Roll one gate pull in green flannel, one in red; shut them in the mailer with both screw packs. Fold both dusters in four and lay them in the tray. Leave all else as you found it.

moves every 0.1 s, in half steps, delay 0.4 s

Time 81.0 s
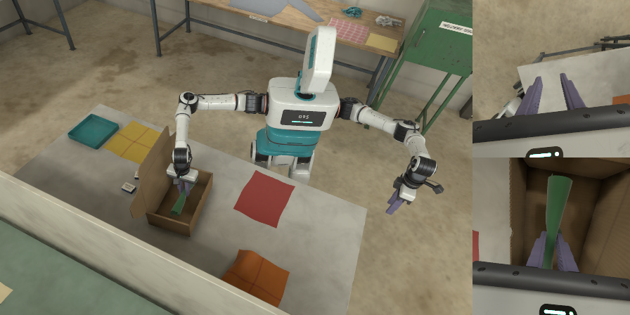C549 R459809461500600500404500528021e459735536 L674764424500600500456500410040e695721492

hold
R500502500
R500508500
R498514501
R498520501
R496522501501502504500e499514498
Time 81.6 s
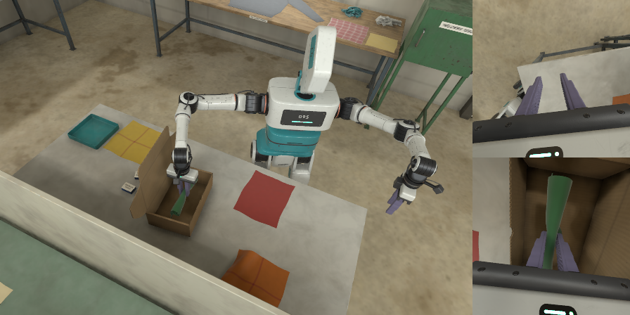C549 R459809461500600500404500528021e459735536 L674764424500600500456500410040e695720492

R492524503500502507500e499514496
R486522505502500509500e499510496
R481518504503500510500e501506494
R476516508504500512500e500510493
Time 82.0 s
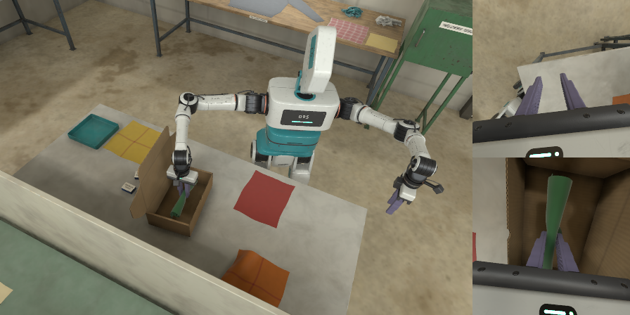C549 R459814461500600500404500528021e459737535 L674764424500600500456500410040e695720492

R473514508504500515500e500508497
R474514509502500513500
R478514507503500510500
R478516507503500510500
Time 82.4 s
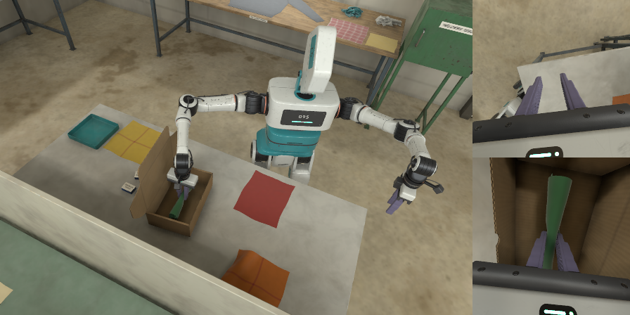C549 R455819462492600502404492528021e459739534 L674764424500600500456500410040e695720492

R479518506503500510500
R482518506503500510500
R486516505503500508500
R490512503
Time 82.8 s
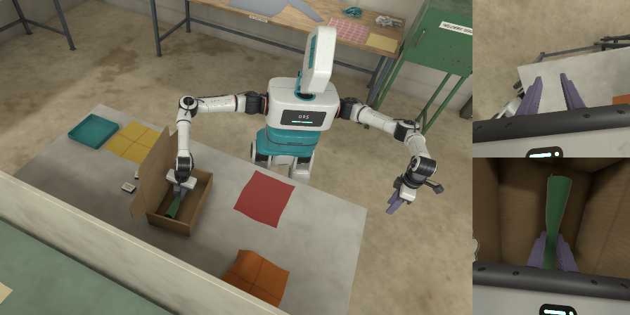C549 R450823463483599505406483528021e459739533 L674764424500600500456500410040e695720492

R494510502500500503500
hold
hold
L499500498
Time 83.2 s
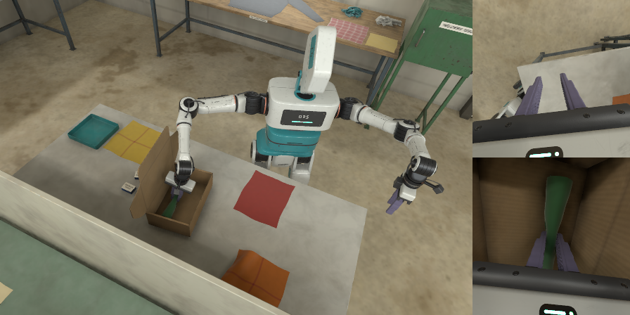C549 R446827464477597507407476528021e460740532 L674764424500600500456500410040e695720492

hold
R497506502502500499527
R498504501
R500500503
